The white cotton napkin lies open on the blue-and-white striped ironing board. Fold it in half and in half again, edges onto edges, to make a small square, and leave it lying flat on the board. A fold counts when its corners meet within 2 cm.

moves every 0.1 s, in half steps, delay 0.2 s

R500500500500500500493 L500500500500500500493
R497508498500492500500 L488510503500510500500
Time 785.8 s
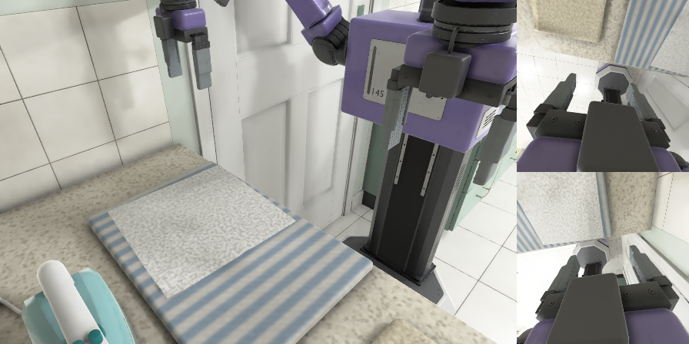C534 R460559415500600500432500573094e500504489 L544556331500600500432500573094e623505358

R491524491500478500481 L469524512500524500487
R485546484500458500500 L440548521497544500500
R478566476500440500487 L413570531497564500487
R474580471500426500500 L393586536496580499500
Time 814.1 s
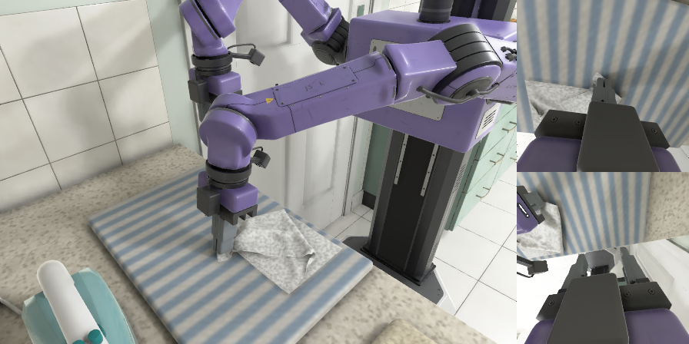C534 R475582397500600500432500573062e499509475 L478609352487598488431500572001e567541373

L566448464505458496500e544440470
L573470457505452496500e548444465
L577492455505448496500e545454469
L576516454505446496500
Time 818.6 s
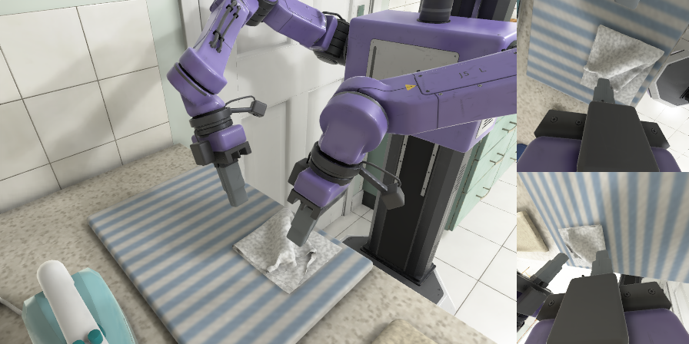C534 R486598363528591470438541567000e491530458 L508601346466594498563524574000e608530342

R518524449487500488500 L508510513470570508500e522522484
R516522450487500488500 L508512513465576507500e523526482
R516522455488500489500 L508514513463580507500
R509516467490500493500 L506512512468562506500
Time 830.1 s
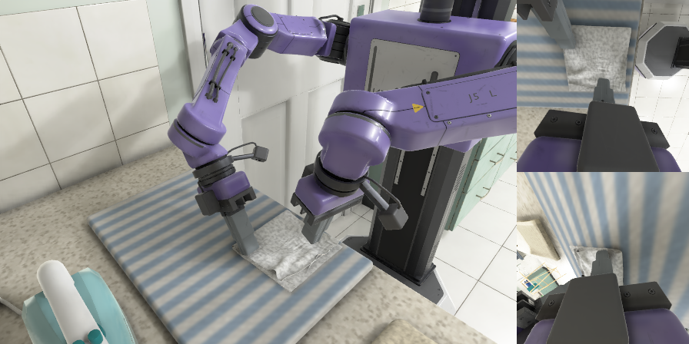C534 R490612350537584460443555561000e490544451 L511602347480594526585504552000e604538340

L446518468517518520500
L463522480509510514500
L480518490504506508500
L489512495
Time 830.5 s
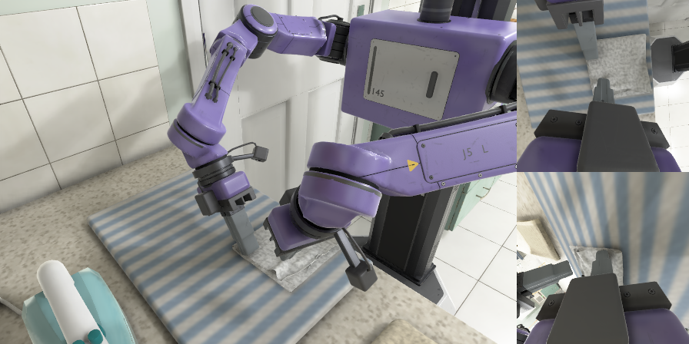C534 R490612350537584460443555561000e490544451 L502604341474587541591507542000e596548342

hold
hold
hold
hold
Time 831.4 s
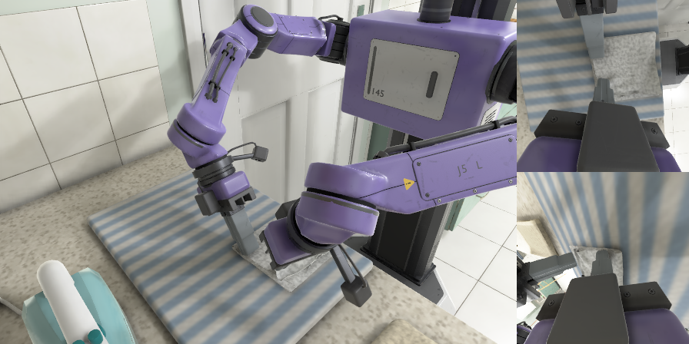C534 R490612350537584460443555561000e490544451 L501608340472587539588507548000e597549341

L498518499500492497500
L500512497498494499500
L502508494497494498500e505504496
L508504489495490494500
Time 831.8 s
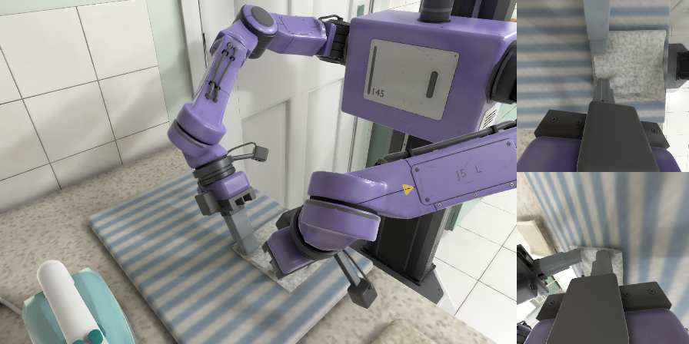C534 R490612350537584460443555561000e490544451 L501611340471588537585506553000e597549341

L512504484494484491500
L514504481494478488500
L515504479494476488500
L512504484495482489500
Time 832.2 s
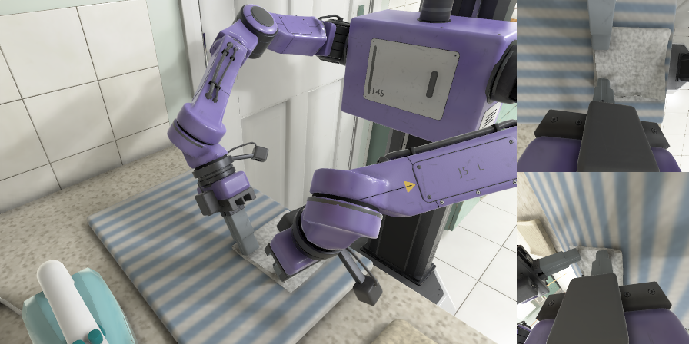C534 R490612350537583460443555561000e490544451 L503611338472590533581504558000e598548340

hold
hold
hold
hold
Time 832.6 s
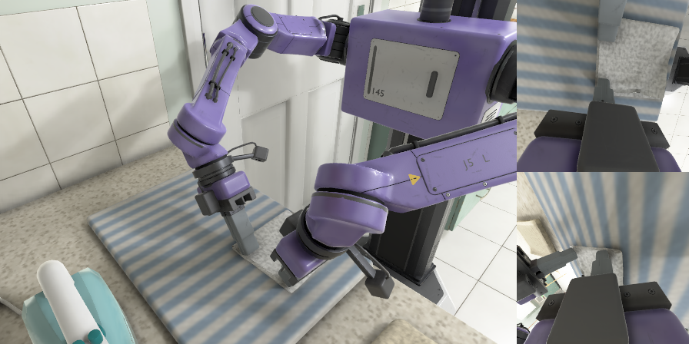C534 R490612350537583459443555561000e490544451 L504611336473592529576502565000e599546340

L498496499
L500486500500500500510
L508468499495500496508
L522450501491498491518
L540432502485496484500
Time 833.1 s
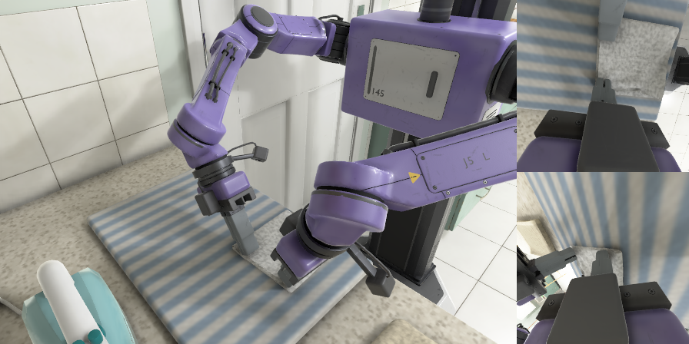C534 R490612350537584460443555561000e490544451 L505610336474592528576502565006e599545340

L558424505478496476515
L570424506473494473500
L575434505471494469506
L566452504474494474500e525444516
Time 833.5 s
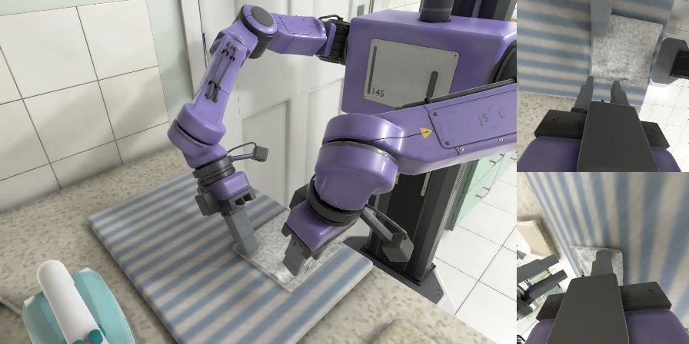C534 R490612350537584460443555561000e490544451 L512599337482597518575501566034e603535342

L553468502481496479500
L532484501488498486500
hold
hold
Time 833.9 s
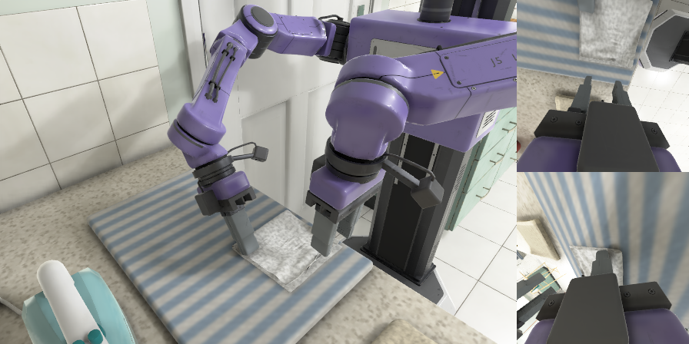C534 R490612350537584460443555561000e490544451 L521592337493600506573501568040e607528344

hold
hold
R500500500 L506496492502500501505
R500488503502500501511 L513490485502500501516
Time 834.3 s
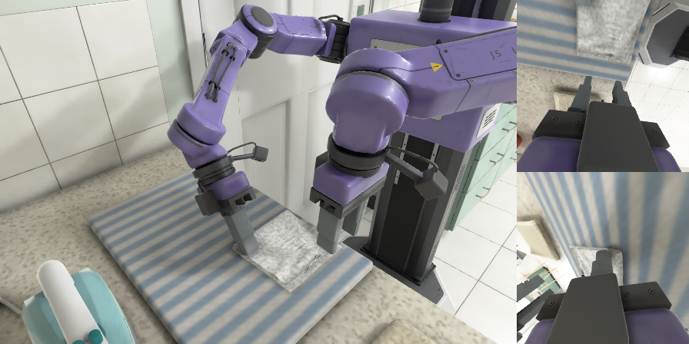C534 R490612350537584460443555561000e490544451 L522592337495600505573500568040e607527344

R501460508505500506500 L526482474503500502500
R504430515511502513534 L535476466505500504510
R504402528516502522500 L541472461505500504500
R506384539525502530525 L545470459505500504504
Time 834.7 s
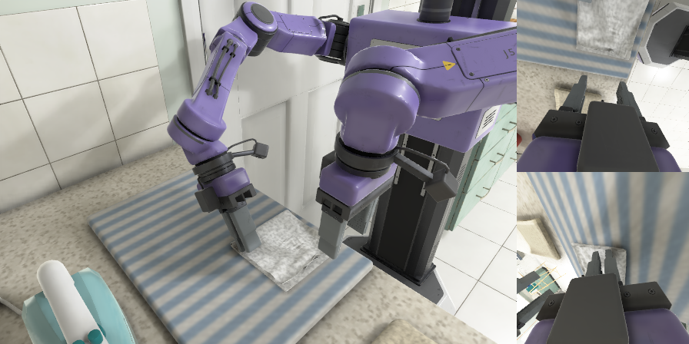C534 R490607351535585461442552562034e491540451 L525590334494600506573500568066e611527343

R506382549530504537500e551398515 L544470460505500504500
R506390554531504540511 L540474462505500504500
R506414549529504536500 L530478470
R503438540523502529500 L522484476503500502500
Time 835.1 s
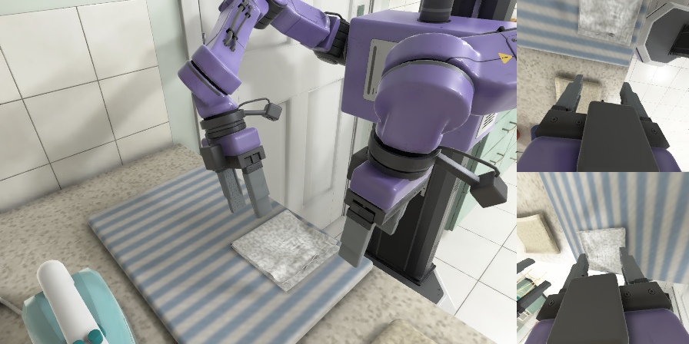C534 R491590357519594473436533569070e498525453 L531586328492599509573500568070e617527342

R502466524 L512490487
R501484513 L508496493
hold
R499498502502500501500
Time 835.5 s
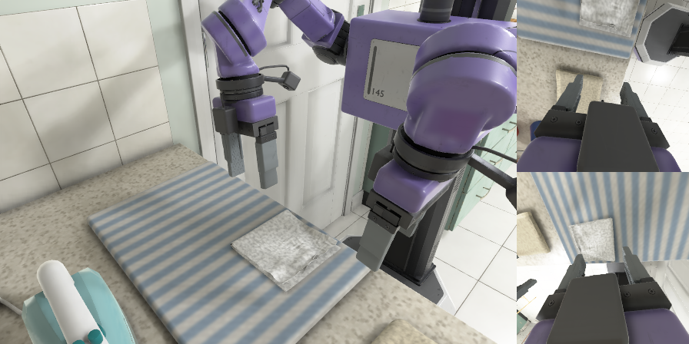C534 R491582362507598482433518572070e503518454 L534584325491599511573499568070e620527341

L500500500
hold
hold
hold
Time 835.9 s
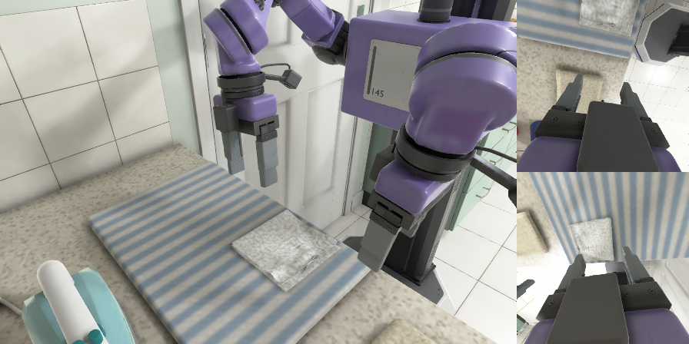C534 R491582362507598483433517572070e504518454 L534583325491599511573499568070e620527341

hold
hold
L502498501
hold
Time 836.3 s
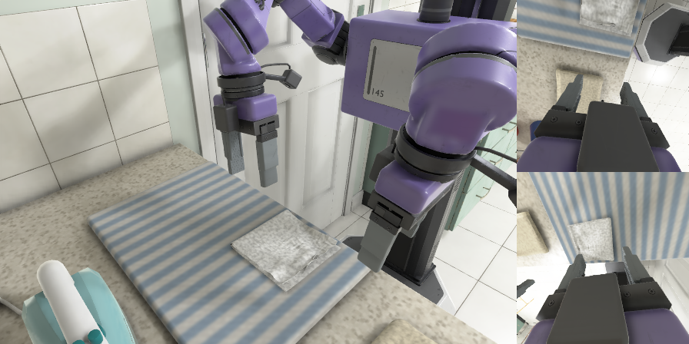C534 R491582362507598483433517572070e504518454 L534584325491599511573499568070e620527341

hold
hold
hold
hold
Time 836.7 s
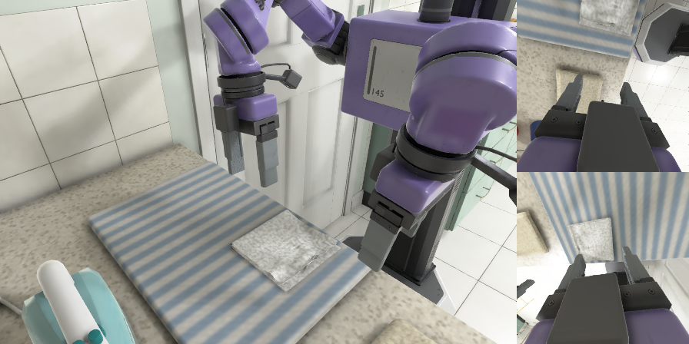C534 R491582362507598483433517572070e504518454 L534583325491599511573499568070e620527341

done
